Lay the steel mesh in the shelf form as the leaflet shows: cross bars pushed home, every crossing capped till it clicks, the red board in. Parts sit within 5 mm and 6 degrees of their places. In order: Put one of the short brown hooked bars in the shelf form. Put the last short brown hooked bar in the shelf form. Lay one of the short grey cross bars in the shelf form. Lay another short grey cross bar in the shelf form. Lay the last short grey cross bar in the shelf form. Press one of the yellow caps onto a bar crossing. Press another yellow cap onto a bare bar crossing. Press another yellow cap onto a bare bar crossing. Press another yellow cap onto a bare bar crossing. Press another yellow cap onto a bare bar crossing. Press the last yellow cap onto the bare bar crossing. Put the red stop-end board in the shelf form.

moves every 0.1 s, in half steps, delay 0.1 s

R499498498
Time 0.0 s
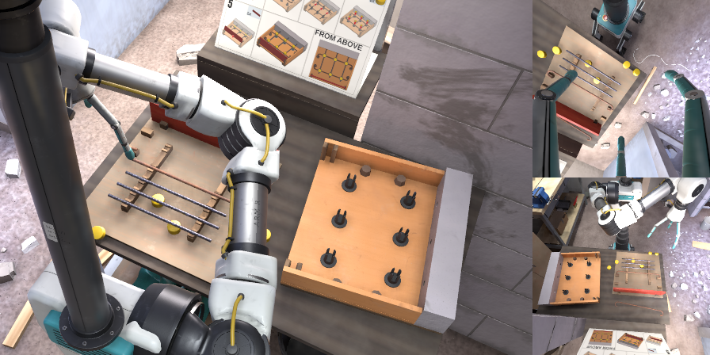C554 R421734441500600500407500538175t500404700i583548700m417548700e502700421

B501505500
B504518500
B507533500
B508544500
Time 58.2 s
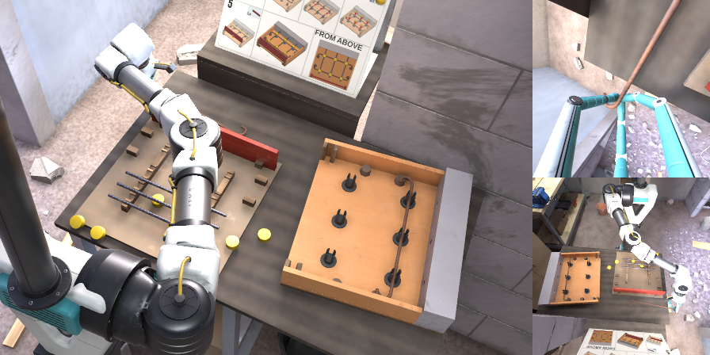C554 R432805547497591541443532424000t500491699i503501699m494504699e476729435

R499474494i492496497m507496497
hold
hold
hold
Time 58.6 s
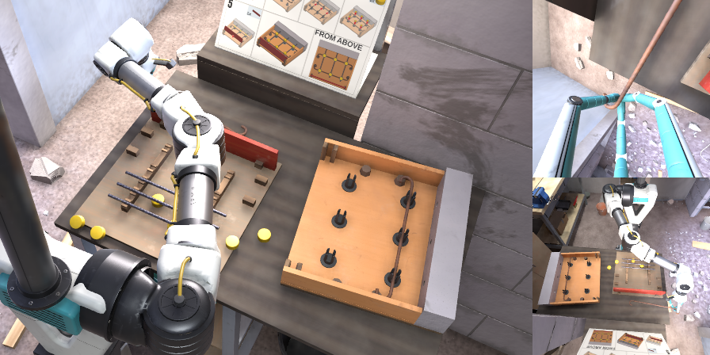C554 R432802547497591541443532424000t500491699i503501700m495504699e477728435

hold
hold
hold
R500496496
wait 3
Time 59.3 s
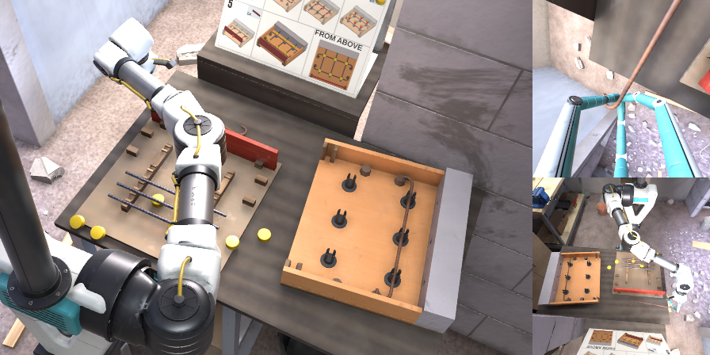C554 R432802547497591541443532424000t500491699i503501700m495504699e478728435

R506498494498500501500
R514496489497498502500
R526496482493496504500
R537496475490494506500
R542496470488492507500
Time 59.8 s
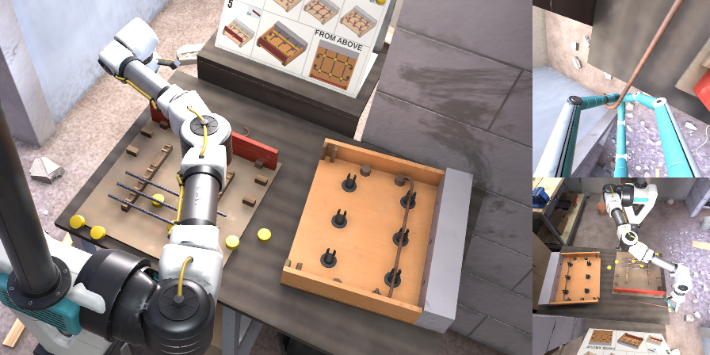C554 R436802544494593537444528422000t500491699i503501700m495504699e483727435

R546494467486492508500
R549494465485492507500e546492495
R551494464483492506500e539490495
R553494463482492504500e532490495
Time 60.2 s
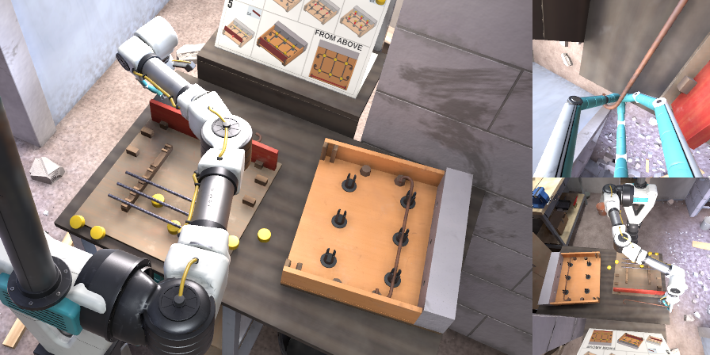C554 R444802538489595529446519418000t500492699i503501700m494503699e492726434

R554494462482492504500
R555494460480492503500
R556496457479492501500
R558496457479492496500t500498501i499501500m504498500
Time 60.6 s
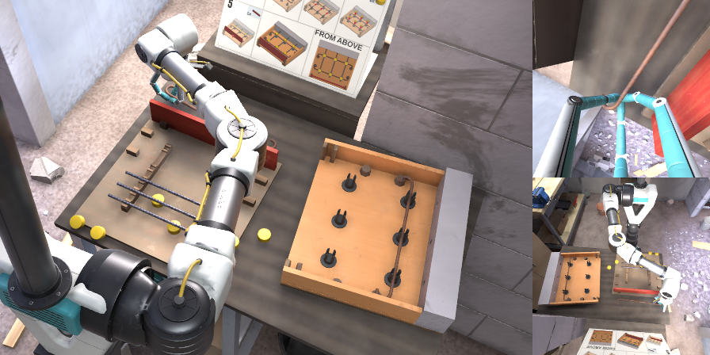C554 R453802531486597518450509414000t500492699i503501700m494503699e499725433

R558496457481492495500t500502499i494498498m505497498
R559496459484494493500t500504499i492496497m507496497
R559496459487496494500t500506498i491496496
R559496462489498493500e532490490
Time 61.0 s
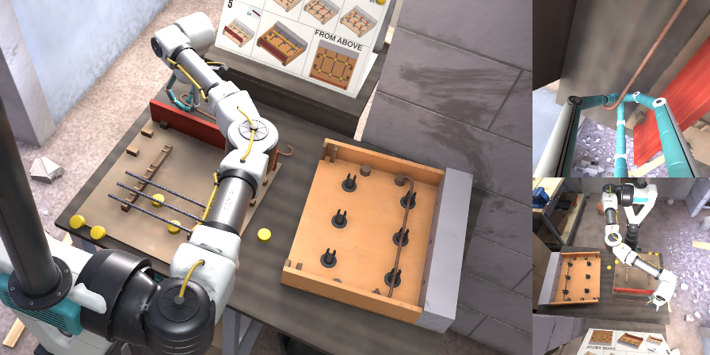C554 R464802524488599508453502412000t500491699i504501700m495503699e504725431

R554496465490498492500
R544496473493498492500
R531498479496498493500
R518498487
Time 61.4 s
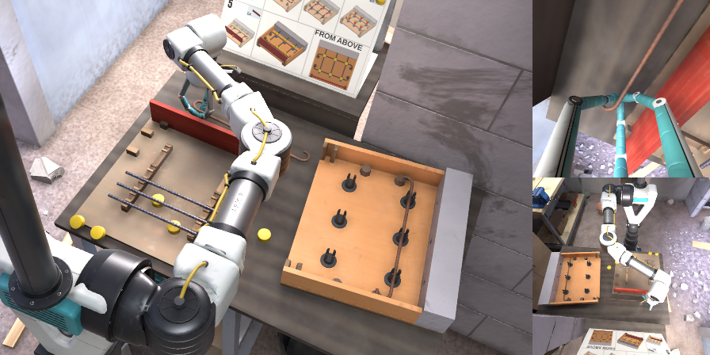C554 R473802519492600504454500411000t500492699i503501700m494502699e510723429

hold
hold
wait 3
R497496499
hold
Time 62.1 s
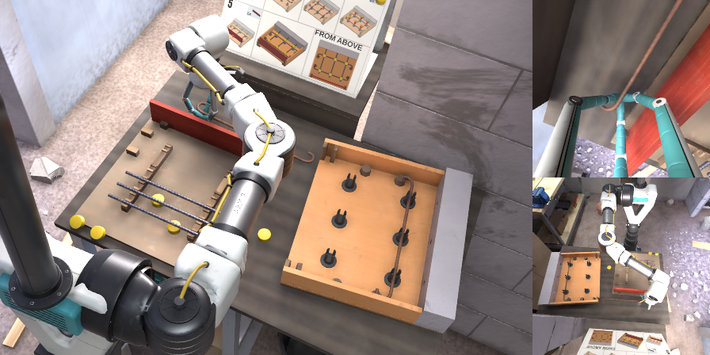C554 R474802518493600503455500411000t500492699i503501700m495502699e510723429

hold
R499496498
R504498495
R512498493
R519498489502500499500
R526498484
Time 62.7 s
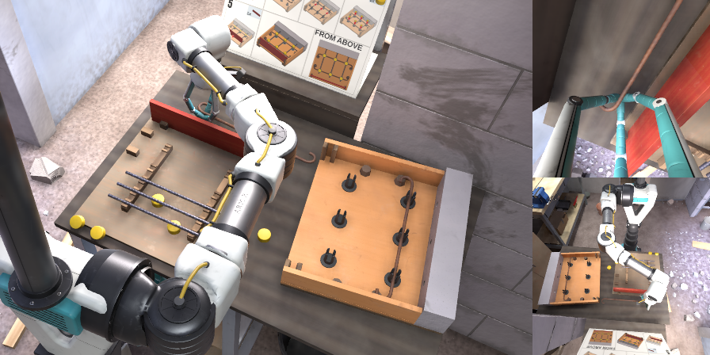C554 R476802518493600503455500411000t500492699i503501700m494502699e512723428

R531498481
R539500479
R544500476
R547500474500498500500e542498477
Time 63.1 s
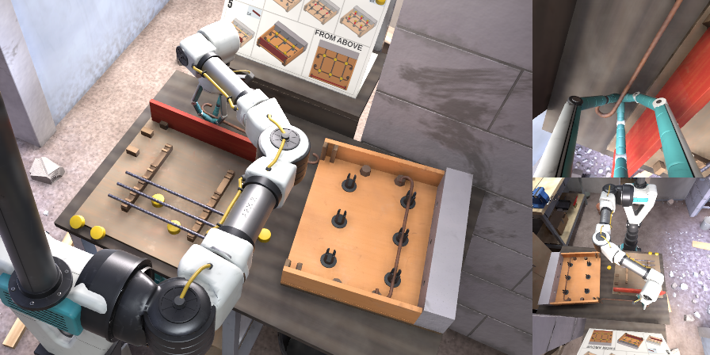C554 R482802515493600504455501411000t500492699i503501700m494502699e519724425

R549498473
R549498473
R549498473499500503500
R549500473
